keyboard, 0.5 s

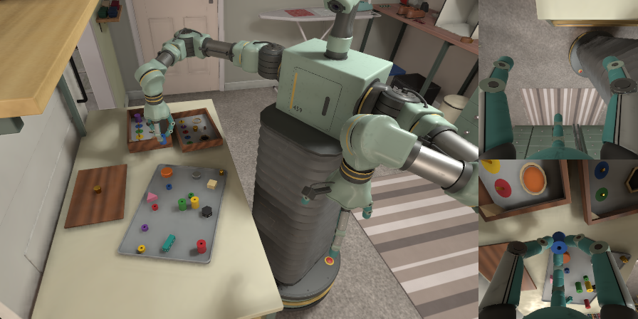R -282 656 875, 1 100 0, 90 -1 -43, 22, tips 0 -17 146, 17 10 146, -17 10 147. L 234 524 390, 0 100 0, -69 0 72, 142, tips 0 82 147, 71 -41 147, -71 -41 147. Base. Camera 764, 2 66 75, 100 -3 0

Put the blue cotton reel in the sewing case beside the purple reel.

R> a77 r1 w95 e3 x15
